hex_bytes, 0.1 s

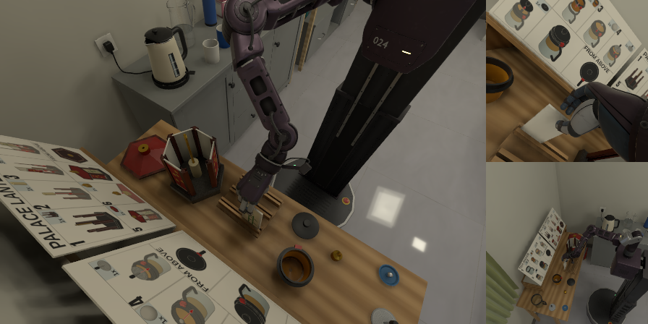R 28 567 227, -9 99 -11, -61 -15 -78, 18, tips 13 24 104, 20 55 105, 5 55 105, -8 33 55, -18 33 50. Base. Camera 732, 1 84 54, 100 -1 0

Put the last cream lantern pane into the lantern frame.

8047F7823800800800D7E7FC8117F98007EB7FA8007F47FF800800800800800800800800800
